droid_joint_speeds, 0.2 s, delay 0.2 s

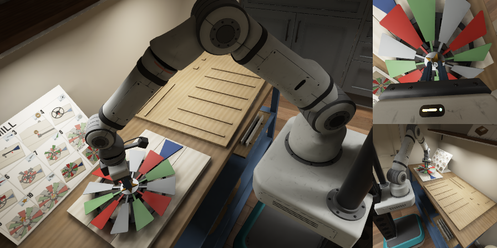R joints -47 39 92 1 49 -13, 457 432 84, 0 1 -100, -87 50 1, 15. Torso joints 512. Base. Camera -30 615 744, 51 -50 -70, -78 -61 -13

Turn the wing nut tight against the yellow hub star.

[0.00, 0.00, 0.00, 0.00, -0.01, 1.96, 1.00, 0.000, 0.000, 0.000, 0.00]
